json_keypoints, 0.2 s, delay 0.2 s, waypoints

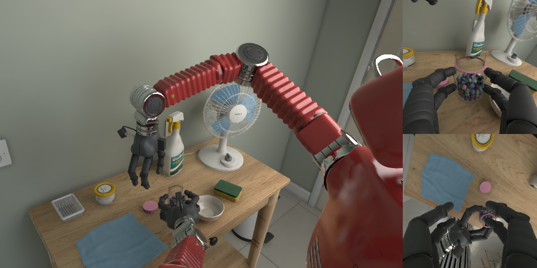R 547 -296 198, 0 0 -100, -27 -96 0, 59, tips 18 -37 147, 18 37 147, -18 37 147, -18 -37 147. L 456 -333 83, 23 -94 -25, -95 -27 15, 50, tips 19 33 146, 18 -33 146, -18 -34 146, -18 33 146. Camera 410 367 710, -1 -88 -47, -99 -4 10
{"right": {"points": [547.0, -296.2, 317.7, 557.5, -258.1, 197.7, 536.4, -334.0, 197.6], "thumb": [18.2, -37.4, 146.6], "index": [18.4, 37.4, 146.7], "middle": [-18.4, 37.4, 146.7], "ring": [-18.4, -37.4, 146.7]}, "left": {"points": [429.0, -219.8, 113.8, 423.0, -342.1, 88.4, 489.9, -323.0, 78.0], "thumb": [18.6, 33.3, 145.9], "index": [18.4, -33.1, 146.2], "middle": [-18.4, -34.3, 146.2], "ring": [-18.4, 33.4, 145.9]}}

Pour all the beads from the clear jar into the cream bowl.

{"right": {"points": [546.8, -295.8, 317.7, 558.0, -257.9, 197.7, 536.0, -333.8, 197.7], "thumb": [18.2, -37.2, 146.5], "index": [18.4, 37.8, 146.8], "middle": [-18.4, 37.8, 146.7], "ring": [-18.4, -37.5, 146.7]}, "left": {"points": [367.1, -227.9, 154.7, 368.0, -347.1, 123.6, 415.7, -328.1, 101.9], "thumb": [18.6, 3.3, 135.9], "index": [18.4, 8.9, 129.2], "middle": [-18.4, 8.7, 129.2], "ring": [-18.4, -8.5, 128.9]}}
